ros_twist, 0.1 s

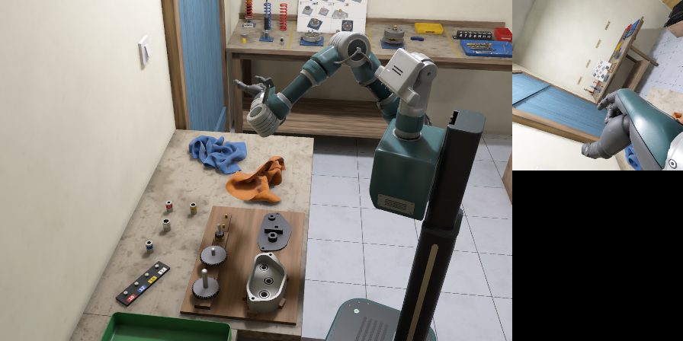R 556 -10 446, 91 -40 11, -38 -91 -15, 48, tips 15 3 125, 15 89 126, 6 44 75, -10 40 66, -21 39 60. Base. Camera -101 1266 1128, 36 -73 -58, -90 -44 -1

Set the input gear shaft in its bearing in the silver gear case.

twist: {linear: {x: -0.015, y: 0.104, z: -0.115}, angular: {x: -0.25, y: 0.31, z: 0.54}}
gripper: {position: 0.033}
thumb: {thumb_x: 0.000, thumb_y: 0.048, thumb_z: -0.001}
index: {index_x: 0.000, index_y: -0.034, index_z: 0.000}
middle: {middle_x: 0.000, middle_y: 0.000, middle_z: 0.000}
ring: {ring_x: 0.000, ring_y: 0.000, ring_z: 0.000}
little: {little_x: 0.000, little_y: 0.000, little_z: 0.000}
cmd_vel: {linear: {x: 0.000, y: 0.000}, angular: {z: 0.00}}
